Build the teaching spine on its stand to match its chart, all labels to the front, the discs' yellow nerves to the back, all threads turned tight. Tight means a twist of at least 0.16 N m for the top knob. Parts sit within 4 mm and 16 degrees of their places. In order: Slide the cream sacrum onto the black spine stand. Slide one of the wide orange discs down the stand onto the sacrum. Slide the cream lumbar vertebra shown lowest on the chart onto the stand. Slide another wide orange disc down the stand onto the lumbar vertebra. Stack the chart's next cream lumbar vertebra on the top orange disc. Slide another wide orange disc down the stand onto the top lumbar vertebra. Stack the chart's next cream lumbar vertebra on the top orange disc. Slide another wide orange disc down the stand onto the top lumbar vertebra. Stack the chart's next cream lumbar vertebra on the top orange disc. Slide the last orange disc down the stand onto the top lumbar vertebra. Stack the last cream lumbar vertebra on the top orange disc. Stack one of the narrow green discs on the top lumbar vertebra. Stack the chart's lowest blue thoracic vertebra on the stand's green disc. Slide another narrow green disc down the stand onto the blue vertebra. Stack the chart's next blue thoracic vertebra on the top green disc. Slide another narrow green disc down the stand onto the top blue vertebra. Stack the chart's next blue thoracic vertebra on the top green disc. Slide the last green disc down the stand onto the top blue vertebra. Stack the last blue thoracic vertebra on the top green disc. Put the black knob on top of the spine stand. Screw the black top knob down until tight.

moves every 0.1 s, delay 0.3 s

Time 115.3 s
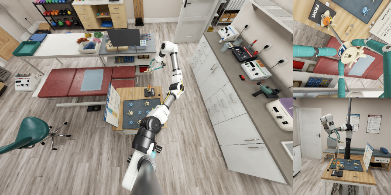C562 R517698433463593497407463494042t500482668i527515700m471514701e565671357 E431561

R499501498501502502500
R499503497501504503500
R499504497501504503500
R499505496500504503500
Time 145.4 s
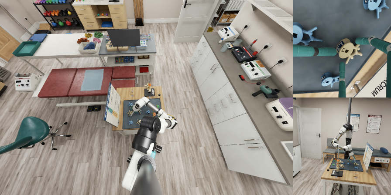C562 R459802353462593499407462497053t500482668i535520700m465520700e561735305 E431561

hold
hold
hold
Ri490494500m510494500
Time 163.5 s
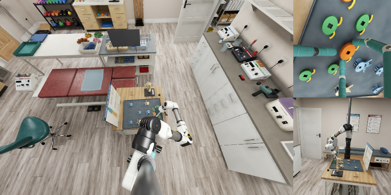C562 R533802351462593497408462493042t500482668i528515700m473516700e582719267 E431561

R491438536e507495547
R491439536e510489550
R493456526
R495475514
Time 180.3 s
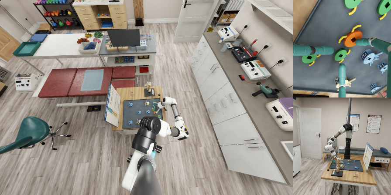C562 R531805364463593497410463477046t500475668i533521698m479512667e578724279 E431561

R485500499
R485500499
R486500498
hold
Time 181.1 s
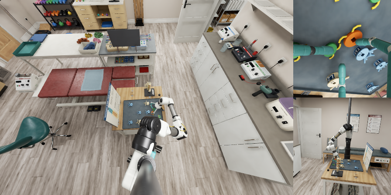C562 R523805364463593497410463477046t500475668i534521698m479512667e576726280 E431561

R499493499
R499487499
R499479499
R499475499
R498474499
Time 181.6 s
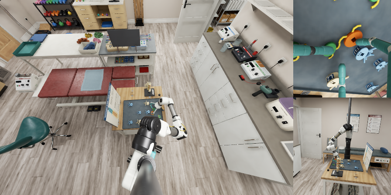C562 R523805364463593497410463477046t500475668i534521699m479512667e576726280 E431561

R498476500
R498483500
hold
R499496499
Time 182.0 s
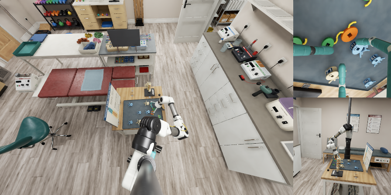C562 R523798363463593498410463477047t500475668i534521699m479512667e579724280 E431561

hold
hold
hold
Ri499498501m502499502
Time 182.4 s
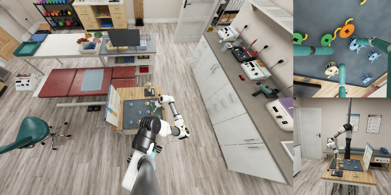C562 R522794363463593497410463477047t500475668i534521699m479512667e580723281 E431561

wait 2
Ri499499500m502499502
hold
Rm502499502
Rm502499502
hold
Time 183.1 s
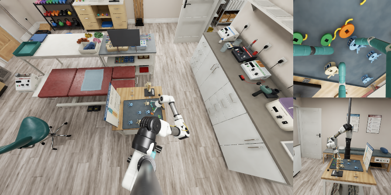C562 R523794363463593497410463477044t500475668i533519700m481511670e580723280 E431561

Rm502499502
hold
Rm502499502
Rm502499502
hold
Rm502499502
Rm502499501
Rm502499501
Rm502499501
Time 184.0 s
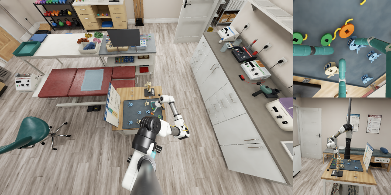C562 R523794363463593497410463477040t500475668i533519700m486508676e580723280 E431561

Rm502499501
Rm502499501
Rm502499501
Rm502499501
hold
Rm500500502
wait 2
Rm499500502
Rm499501502
Rm498501502
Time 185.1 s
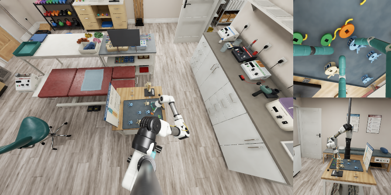C562 R523794363463593497410463477037t500475668i533519700m489506682e580723280 E431561

Rm498501502
hold
Rm498501502
hold
Rm498501502
hold
Rm498501502
hold
Rm498501502
hold
Rm498501502
hold
Rm498501502
hold
Rm498501502
hold
Rm498501502
Rm498501502
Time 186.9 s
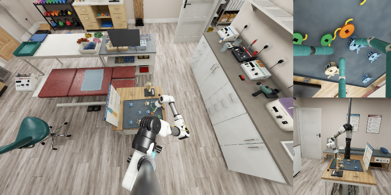C562 R523794363463593497410463477044t500475668i533519700m480511691e580723280 E431561

hold
Rm498501502
Rm498502502
Rm497502502
Rm497502502
hold
Rm497501501
Rm497501501
hold
Rm498501501
Rm498501501
Rm498501501
Rm498501501
Rm498501501
Rm498501501
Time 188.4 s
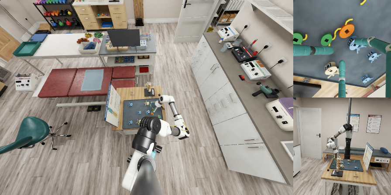C562 R523794363463593497410463477053t500475668i533519700m469517698e580723280 E431561

Rm498501501
Rm499501501
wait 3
R499499499500501500500
R500499497500503501500
R501499495499506502500
R502500491498509504500
R503500487498513505500
R504500484497515506500
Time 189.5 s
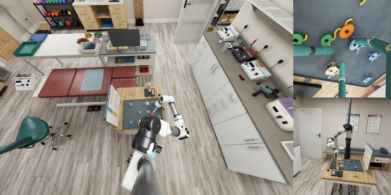C562 R523794363462593498410463478054t500475668i533519700m467519700e580723280 E431561

R504499483497517506500
R504499483497517506500
R504500484497517506500
R503503486498514505500e487506476
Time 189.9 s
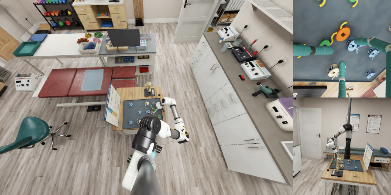C562 R524794359457590501410457492054t500475668i533519700m467519700e578724273 E431561

R502505489498511504500
R501506493499506503500
R500507497
hold
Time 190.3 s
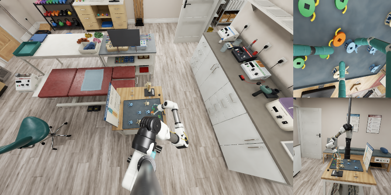C562 R525795355452587506413452509054t500475668i533519700m467519700e575725263 E431561

hold
hold
hold
R499507499
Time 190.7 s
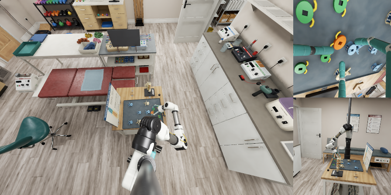C562 R525797354450586507415450513054t500475668i533519700m467519700e573726260 E431561

R499516500
R498523500
R499525500
R499523499
R499519499
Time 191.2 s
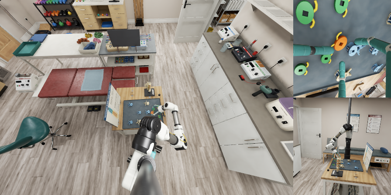C562 R525799354450586507415450513054t500475668i533519700m467519700e572727260 E431561

R498512499
hold
hold
hold
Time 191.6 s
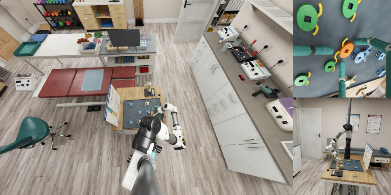C562 R525807354450586507415450513054t500475668i533519700m467519700e570729261 E431561

hold
Ri495497500m504498500
hold
Rm504498500
Ri495497500m504498500
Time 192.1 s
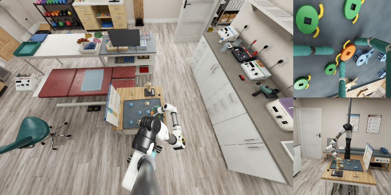C562 R525808355450586507415450513054t500475668i533519700m467519700e570729261 E431561

Rm504498500
Rm504497500
Rm505497500
hold
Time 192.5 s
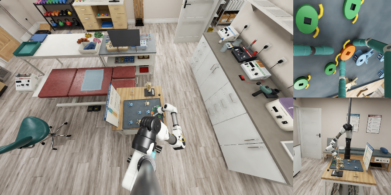C562 R525808355450586507415450513048t500475668i528516700m472516700e570729261 E431561

Rm506497499
Rm506496499
hold
Rm506497499
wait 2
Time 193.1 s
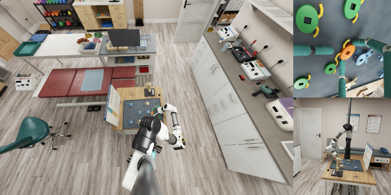C562 R525808355450586508415450513046t500475668i529516700m473516700e570729261 E431561

R499499499m505497499
R499498499
R499496499
R499494499
R499491499
R499490499
R499491500
Rm505498499
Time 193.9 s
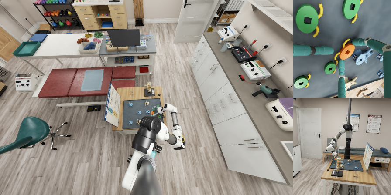C562 R525807354450587507414450513045t500475668i529515700m473514700e570729261 E431561

hold
hold
hold
R499498499
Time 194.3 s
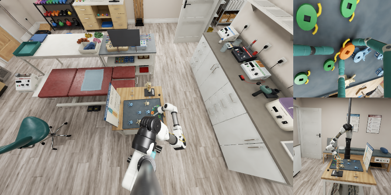C562 R525805355450587508414450513045t500475668i529515700m473513700e571728261 E431561

R499496499
R499492499
R499489499
R498486499e501500501
R498484499
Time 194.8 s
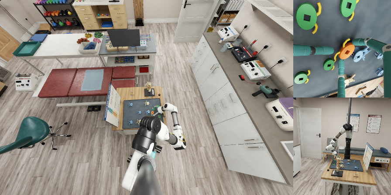C562 R525804354450587507414450513045t500475668i529515700m474512700e571728260 E431561

R498482499501499500500
R499481500502496501500
R499481499504493501500
R499482499506489502500
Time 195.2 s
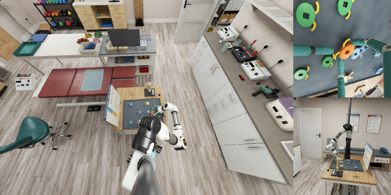C562 R525801354450587507414450513045t500475668i529515700m474512700e572728260 E431561

R498484499509485503500
R497485499512482504500
R497489498514479504500
R496491498516476505500
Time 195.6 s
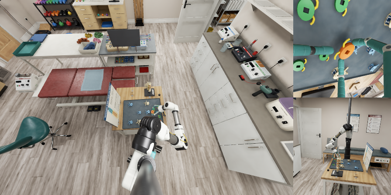C562 R525795354449586507414449506045t500475668i529515700m474512700e574726260 E431561

R495495498518474505500
R495497498520472506500
R494499497523470506500e496504501
R494499497525469507500e495505501
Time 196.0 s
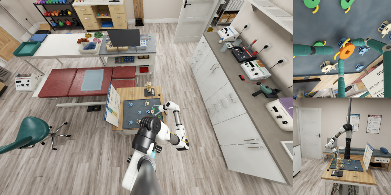C562 R524791354444582508418446480045t500475668i529515700m474512700e575724259 E431561

R493499496528468507500e493506501
R492498496529467507500e494506502
R492498495531467507500
R491497494533467508500
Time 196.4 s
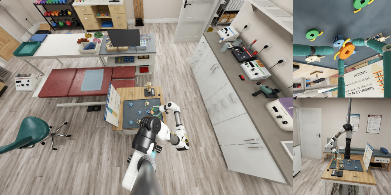C562 R522790353436576507435450443045t500475668i529515700m474512700e575724259 E431561

R491498493535467509500
R491497492536468509500
R491497491537469509500
R491496491538470509500e490510503
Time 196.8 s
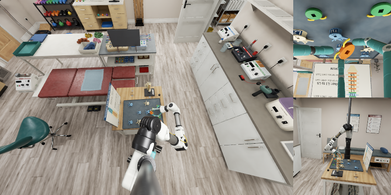C562 R519789352427568506466471411045t500475668i529515700m474512700e573726259 E431561

R491496489538471510500e489510503
R492496489539472510500e488510503
R493496488539474510500e489509502
R493496488538476510500
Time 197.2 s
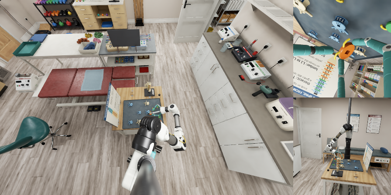C562 R516788349419558504502508400045t500475668i529515700m474512700e570728258 E431561

R493497487537478510500
R494497487536480510500
R494498487535482510500
R495499488534483510500
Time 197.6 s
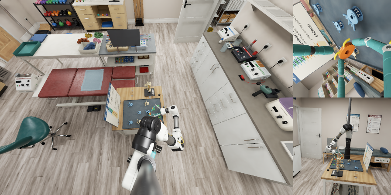C562 R514786346412547501526550418045t500475668i529515700m474512700e566731258 E431561

R496501489532485509500
R497504489530487508500
R497508490526489508500e490509507
R497512491523491507500
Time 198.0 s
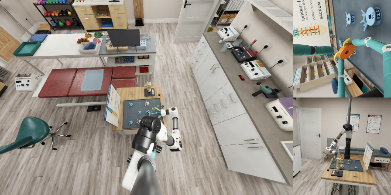C562 R512785341407537498533580450045t500475668i529515700m474512700e564733258 E431561

R497515493520492506500
R497517494517494505500
R498519495513495503500
R498520496509497502500
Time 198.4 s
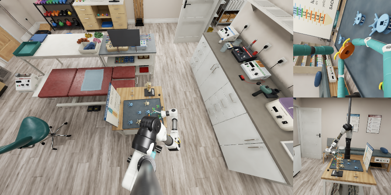C562 R511787338404528495529594482045t500475668i529515700m474512700e561736259 E431561

R499519498
R498518498
R499516499
R499514499
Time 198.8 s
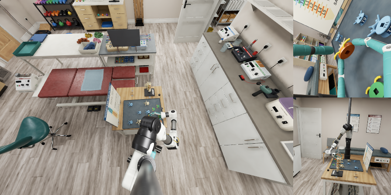C562 R511792336403525494525597499045t500475668i529515700m474512700e559737262 E431561

R499511500
R499508500
hold
hold
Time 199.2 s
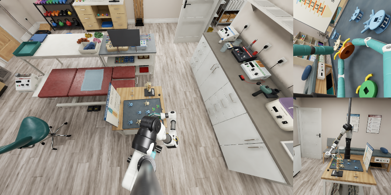C562 R511798336403524494524597501045t500475668i529515700m474512700e558738264 E431561

hold
hold
R499501499
R499502499
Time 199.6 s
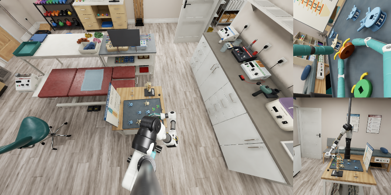C562 R511800336403524494524597501045t500475668i529515700m474512700e558739265 E431561

hold
hold
hold
hold
Ri505503500m495503500
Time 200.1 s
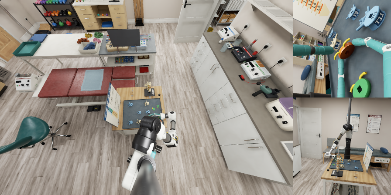C562 R511801336403524494524597501045t500475668i529515700m474512700e558739265 E431561

hold
Ri506503500m494503500
Ri504503500m496503500
Ri502502500m496504500
Ri500501499
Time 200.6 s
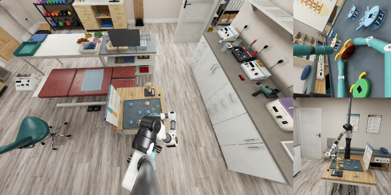C562 R511801336403524494524597501051t500475668i533518700m470515700e558739265 E431561

Rm499503500
hold
hold
R498490499501500496500
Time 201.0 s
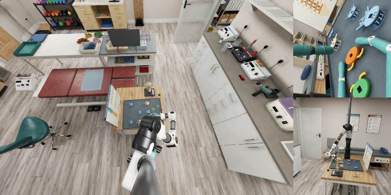C562 R511801336403524494524597501057t500475668i535520699m466520700e558739265 E431561

R498480499501500491500e505493484
R498474499502499485500e509488476
R497474499502499480500e511486474
R495479499502499475500
R494483500502500472500
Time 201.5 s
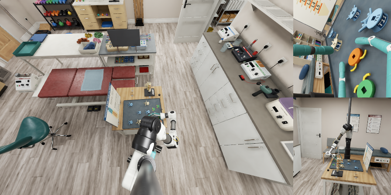C562 R510798336405530494530596502057t500475668i535520699m466520700e558738263 E431561

R493487499503500470500
R492490499503500469500
R491491499503500469500e513487495
R490492499502499469500e513491502
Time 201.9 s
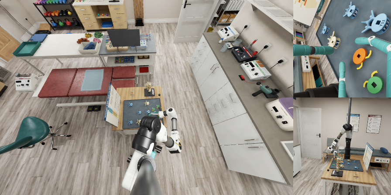C562 R510794336417555494555584504057t500475668i535520699m466520700e562733254 E431561

R490492500502499468500e512494510
R490492500503499468500e512498517
R490493500503499468500e509502524
R490494499503500468500
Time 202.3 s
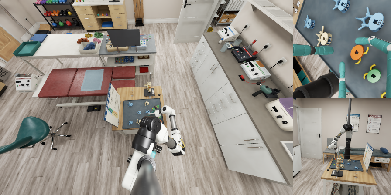C562 R509793336441580496580560507057t500475668i535520699m466520700e567728250 E431561

R490495499503500468500
R490496500503500468500e504511553
R491500500502500468500e507508568
R491504500502499468500e507504582
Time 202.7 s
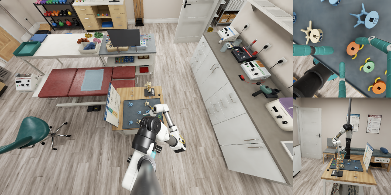C562 R508792336472596498596528509057t500475668i535520699m466520700e570728256 E431561

R493508500502499469500e502501589
R493510500502499471500e493501589
R494509500502500475500e488499580
R496507499502500480500e489493573
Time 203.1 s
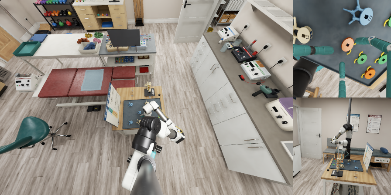C562 R508793336508600501599492510057t500475668i535520699m466520700e572731275 E431561

R498504499e493491552
R500502499501500494500
hold
hold
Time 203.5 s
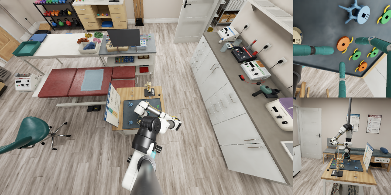C562 R509796336534594504593466510057t500475668i535520699m466520700e569730301 E431561

hold
R499499499
R499503499e500497505
R499511499e501494511
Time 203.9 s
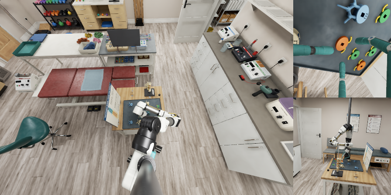C562 R509796336537593504592463510057t500475668i535520699m466520700e569729308 E431561

R499519499e502491517
R500524500e502489520
R500524500e501490519
R500521499e500492516
R500515499e500494511
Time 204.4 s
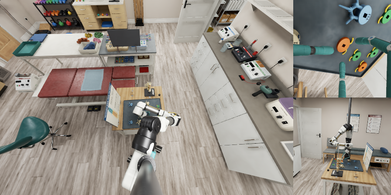C562 R509799336537593504592463510057t500475668i535520699m466520700e569727311 E431561

hold
hold
hold
hold
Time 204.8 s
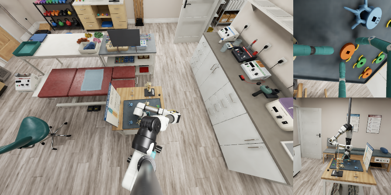C562 R509807336537593504592462510057t500475668i535520699m466520700e569725316 E431561

hold
hold
hold
R500499498
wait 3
Ri495498500m505497500
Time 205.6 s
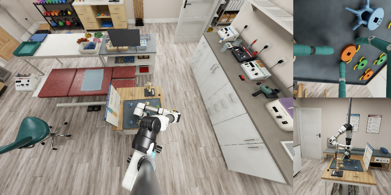C562 R509808336537593504592463510057t500475668i535520699m466520700e569724316 E431561

hold
hold
Ri496498500m505497500
Ri496498500
